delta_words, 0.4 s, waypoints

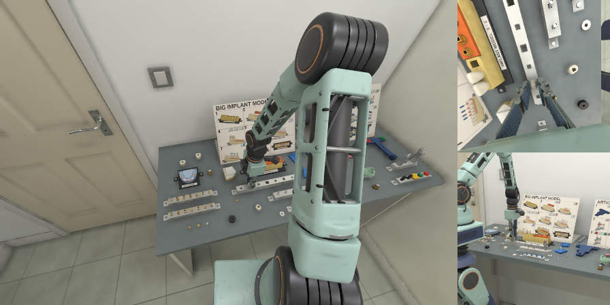R 97 691 439, -1 100 0, 23 0 -97, 20. Base. Camera 742, 0 74 67, 100 0 0

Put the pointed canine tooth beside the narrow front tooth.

R up 6 close 20
